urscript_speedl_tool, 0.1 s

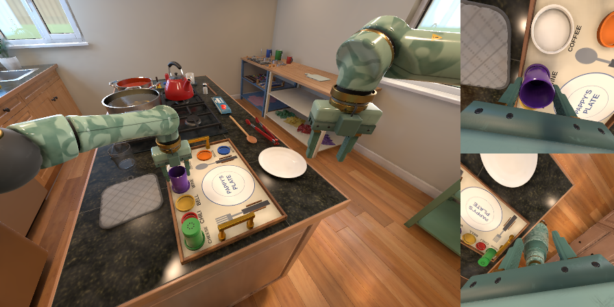R 225 255 313, 1 100 0, 98 -1 -18, 58. L -182 431 416, 0 100 0, 92 0 40, 59. Base. Head -10 39. Camera 503, 0 63 78, 100 0 0

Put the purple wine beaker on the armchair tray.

speedl(in_tool([0.000, 0.000, 0.000, 0.00, 0.00, 0.00]), a=5) # right
rq_move(119) # right
speedl(in_tool([0.000, 0.000, 0.000, 0.00, 0.00, 0.00]), a=5) # left
rq_move(88) # left
set_base([0.000, 0.000, 0.00])
set_head([0.00, 0.00])
